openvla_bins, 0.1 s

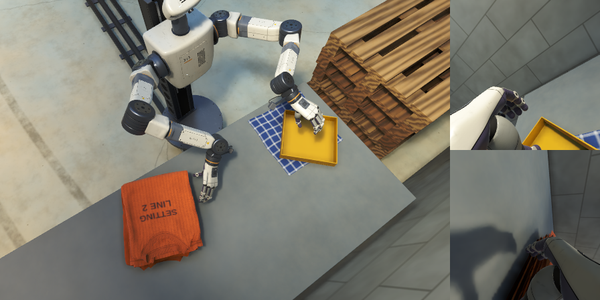R -109 161 1192, -66 48 57, 38 87 -30, 96, tips 15 -12 123, 21 106 124, 4 106 125, -13 106 122, -35 112 96. L 347 -93 1145, 31 62 72, -70 -36 61, 60, tips 15 -9 124, 21 -84 125, 4 -84 125, -12 -85 122, -28 -87 109. Base. Camera 2006, 2 -40 -91

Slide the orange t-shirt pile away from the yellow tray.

124 131 131 128 124 129 255 128 128 128 128 128 128 128 128 128 128 128 128 128 128 128 128 128 128 128 128 128 161 128 128 128 128 128 128 128 128 128 128 128 128 128 128 128 128 128 128
